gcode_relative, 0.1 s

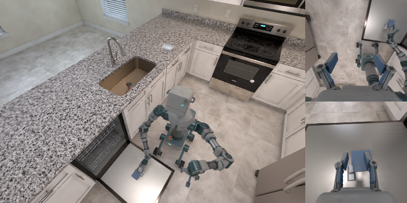R 624 -222 289, 80 -14 -58, -16 -99 2, 44. L 571 240 918, -1 0 -100, 0 -100 0, 96. Base. Camera 930 131 2086, -57 -31 -76, -47 88 0

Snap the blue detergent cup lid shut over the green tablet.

T1 G91 G1 X-3.1 Y0.4 Z13.7 A0.0 B0.1 C0.0 S73.6
